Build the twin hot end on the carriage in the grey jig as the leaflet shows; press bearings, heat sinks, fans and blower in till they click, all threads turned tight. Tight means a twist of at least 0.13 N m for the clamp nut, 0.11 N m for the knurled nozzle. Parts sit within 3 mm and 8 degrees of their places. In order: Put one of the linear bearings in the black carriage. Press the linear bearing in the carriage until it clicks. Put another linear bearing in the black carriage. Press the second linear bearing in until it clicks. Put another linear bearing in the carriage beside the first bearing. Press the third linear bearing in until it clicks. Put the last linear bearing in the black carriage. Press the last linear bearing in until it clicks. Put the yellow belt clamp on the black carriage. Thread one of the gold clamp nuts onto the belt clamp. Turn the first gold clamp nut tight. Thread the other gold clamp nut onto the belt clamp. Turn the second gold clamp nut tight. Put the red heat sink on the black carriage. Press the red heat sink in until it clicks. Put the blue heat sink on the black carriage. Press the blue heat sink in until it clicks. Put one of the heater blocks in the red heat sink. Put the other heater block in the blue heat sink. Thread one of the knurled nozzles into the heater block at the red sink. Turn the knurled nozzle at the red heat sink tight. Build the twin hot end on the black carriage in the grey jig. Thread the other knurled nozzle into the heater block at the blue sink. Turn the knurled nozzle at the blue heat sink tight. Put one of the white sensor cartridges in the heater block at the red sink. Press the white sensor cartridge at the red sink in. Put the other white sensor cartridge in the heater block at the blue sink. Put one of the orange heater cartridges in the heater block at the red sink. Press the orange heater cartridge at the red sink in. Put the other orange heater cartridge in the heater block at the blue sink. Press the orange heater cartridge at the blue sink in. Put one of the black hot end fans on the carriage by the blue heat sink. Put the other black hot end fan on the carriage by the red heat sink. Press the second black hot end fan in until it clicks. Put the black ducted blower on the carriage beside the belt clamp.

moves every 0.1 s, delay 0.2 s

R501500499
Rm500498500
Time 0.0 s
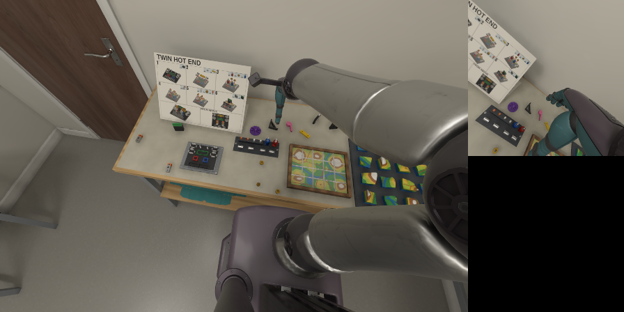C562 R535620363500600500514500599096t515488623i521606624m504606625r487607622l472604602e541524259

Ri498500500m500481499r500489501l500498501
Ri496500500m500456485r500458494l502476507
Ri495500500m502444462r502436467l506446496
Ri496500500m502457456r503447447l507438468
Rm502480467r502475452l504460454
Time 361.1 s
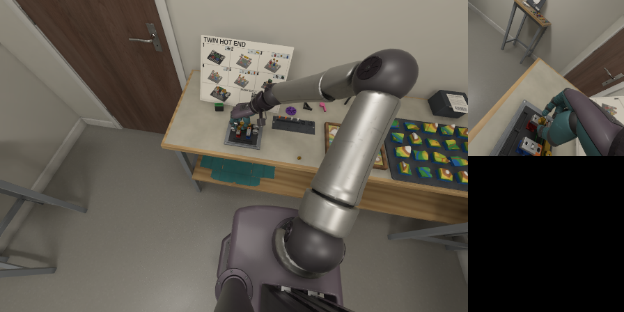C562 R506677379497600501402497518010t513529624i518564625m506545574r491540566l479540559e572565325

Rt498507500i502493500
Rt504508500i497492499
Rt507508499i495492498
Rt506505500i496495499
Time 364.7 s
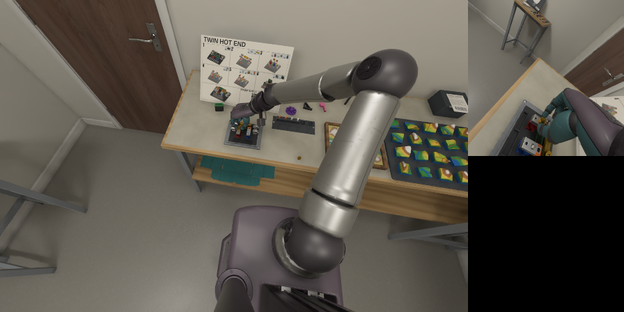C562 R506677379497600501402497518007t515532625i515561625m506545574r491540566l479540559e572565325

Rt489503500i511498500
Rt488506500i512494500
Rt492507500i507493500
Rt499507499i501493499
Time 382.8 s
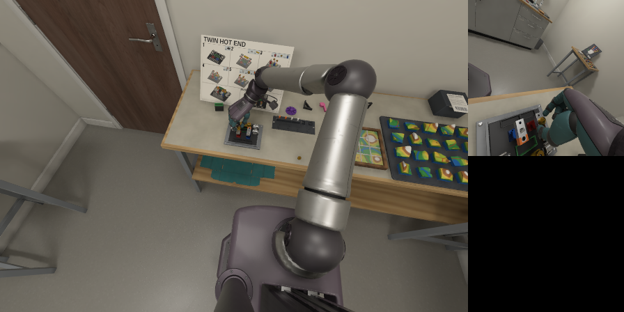C562 R507677379497600498416497445010t515529624i515564625m506543575r491540566l479540559e565577334

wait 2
Rt500504500i501495500
Rt500502499i500497499
Rt501506498i501494498m500500498r499500498l500500499
Rt501508497i501492497m500500497r499500497l501500497
hold
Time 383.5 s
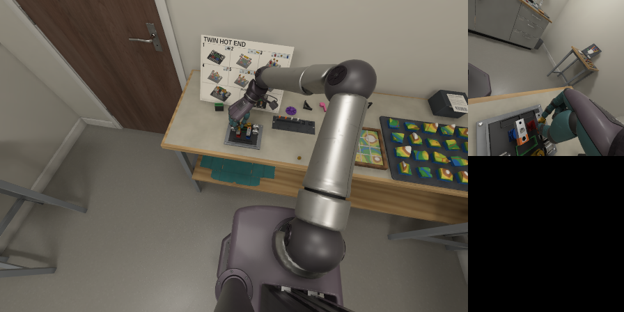C562 R507677379497600498416497445004t515533624i516560626m506543574r491540566l479540559e565577334

Ri501492498m500500497r500500497
Rm500500497r500500497l501500498
Rm500500497l500500498
Rm500500497r500500497l500500498
Rm500500497l500500498
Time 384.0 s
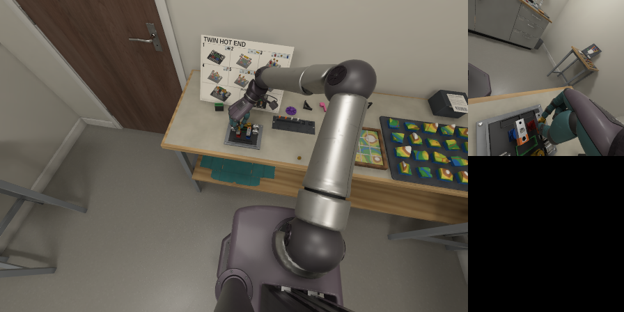C562 R507677379497600498416497445003t515534624i516559625m507544570r490540562l479540556e565577334

Rm500500497r500501497l500501498
R501500499t502517494i503483493m500500497
R501502499t503529488i505472486m500501498
R501502499500504500500t505536482i508465480m500501498r500501499l500501499
R501500499500511500500i507466480m500501498r500501499
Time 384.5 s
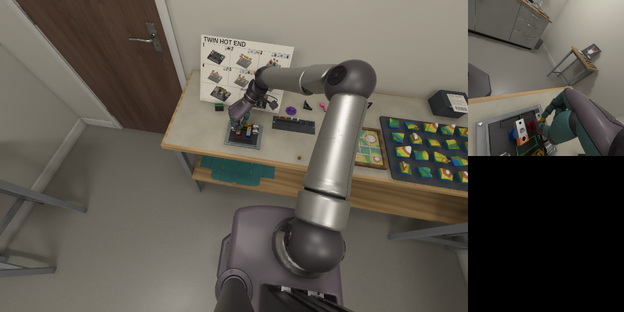C562 R507677379497600498416497445003t515534624i516559625m507544566r490541558l478541553e565577334

R501499498500518500500t505536482i507466480l500501499
R501499498500522500500r500501499
R501500499501523500500m500500499r500501499l500500499
R501500499501522500500
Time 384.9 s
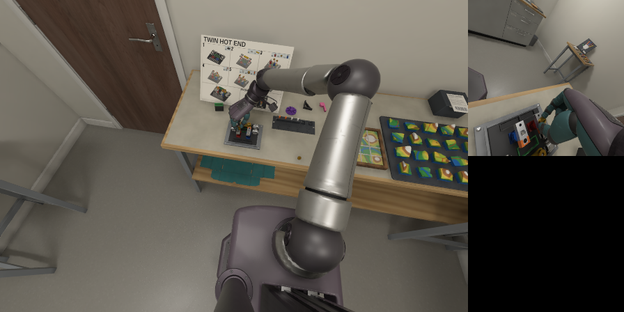C562 R506678379497600498412497452002t514535624i516558625m507545564r490542557l478541552e566576333

R501501499501522500500e505487491
R501501499500522500500t510536482
R501501499500523500500
R501501499500523500500
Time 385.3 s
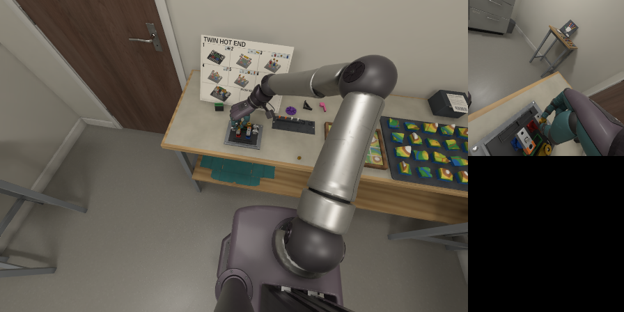C562 R506678379497600500402497481001t511535623i516557625m507545563r490542556l478542551e570571330

R501502499500523500500t512536481i507467481
R501502499501522500500
R501502499501522500500
R501502499501522500500
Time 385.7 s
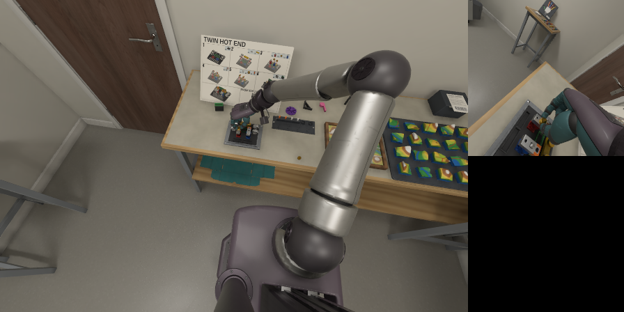C562 R506678379497600500400497510001t510535623i516557625m507545563r490542556l478542551e571566326

R501503499500521500500t514536482
R501503499500520500500
R501503499500518500500
R501503498500517500500
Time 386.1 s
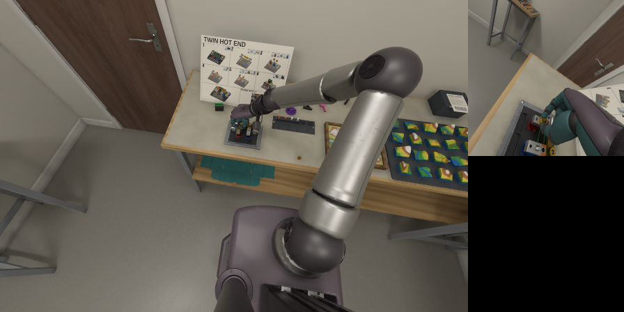C563 R507677380497600502406497534001t510535623i517557625m507545563r490542556l478542551e571562324

R501503498500516500500
R501504499500514500500t516536481
R501504499500510500500
R501504499500506500500
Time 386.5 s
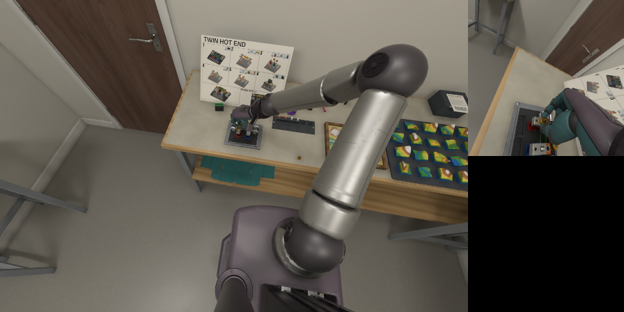C563 R507677380497600502416497554001t510535623i517557625m507545563r490542556l478542551e571560322

hold
hold
Rt517536481
hold
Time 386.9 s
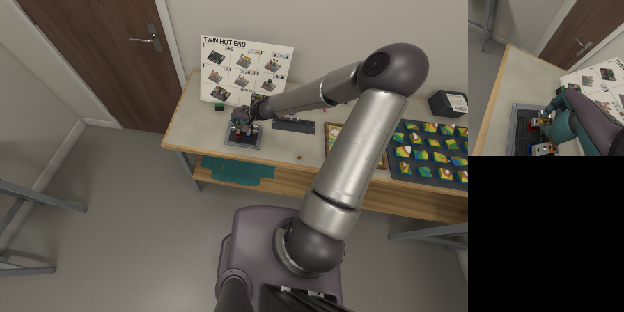C563 R507677380497600503423496564001t510535623i517557625m507545563r490542556l478542551e570559322

R502503498500495500500t518537480
R502503498500488500500
R502504498500485500500
R501504498
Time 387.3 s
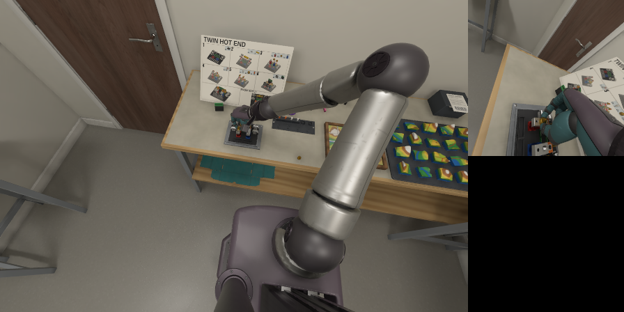C563 R507677380497600503422496563001t511535623i517557625m507545563r490542556l478542551e571559322

Rt516537480i507467482
hold
hold
R500499499500500500500
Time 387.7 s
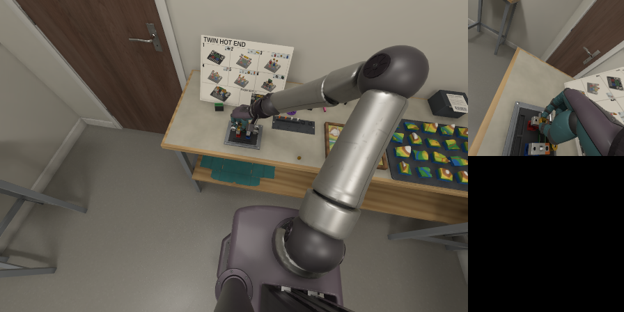C562 R506678379497600503414496551001t513535623i517558625m507545563r490542556l478542551e572562323

hold
hold
hold
R500499499
